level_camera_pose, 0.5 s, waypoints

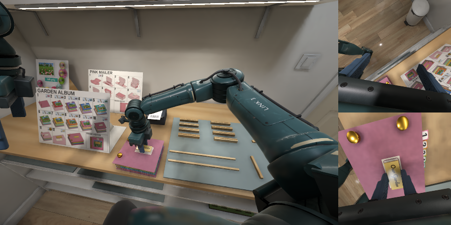R -117 439 317, 0 100 0, 20 0 98, 29. L -350 173 180, -31 93 -21, -56 0 83, 108. Base. Camera 514, 0 61 80, 100 0 0
R471610329500600500520500598029 L413543295469593479444500583108 B500500500

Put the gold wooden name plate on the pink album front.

R471612329500600501520499598018 L412543295
